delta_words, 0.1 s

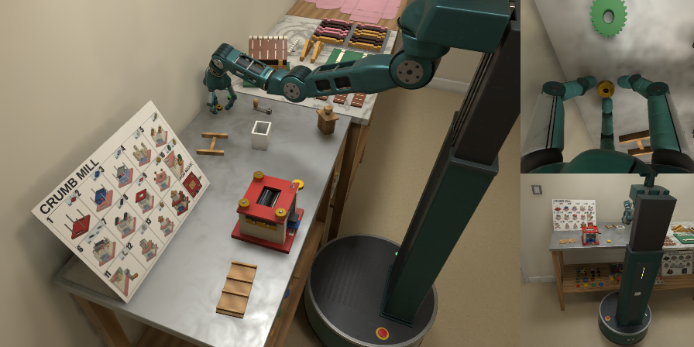R -156 823 1227, 0 100 0, 53 0 -85, 38, tips 0 -28 152, 24 14 152, -24 14 153. Base. Camera 1700, 0 69 72, 100 0 0

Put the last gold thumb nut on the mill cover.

R right 0 close 8t500505500i496498500m505497499
